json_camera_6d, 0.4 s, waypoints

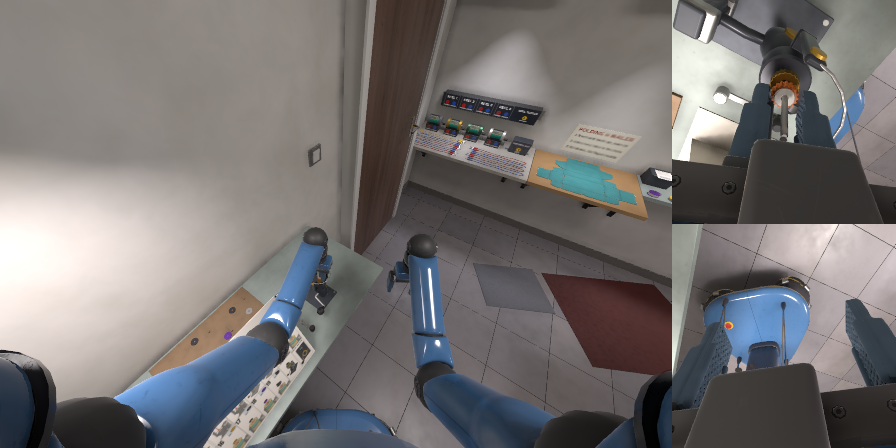R 235 218 798, 0 69 72, 100 2 -2, 94. L -65 201 892, 0 69 73, 96 21 -20, 24. Base. Camera 962, 0 -69 -72
{"right": {"position": [0.235, 0.218, 0.798], "rotation": [0.022, -0.724, 0.689, 1.000, 0.016, -0.015], "gripper": 0.094}, "left": {"position": [-0.065, 0.201, 0.892], "rotation": [0.289, -0.695, 0.659, 0.957, 0.211, -0.198], "gripper": 0.024}, "base": [0.000, 0.000, 0.000]}

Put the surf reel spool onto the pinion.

{"right": {"position": [0.235, 0.218, 0.798], "rotation": [0.022, -0.724, 0.689, 1.000, 0.016, -0.015], "gripper": 0.094}, "left": {"position": [-0.064, 0.196, 0.891], "rotation": [0.289, -0.694, 0.660, 0.957, 0.211, -0.198], "gripper": 0.044}, "base": [0.000, 0.000, 0.000]}
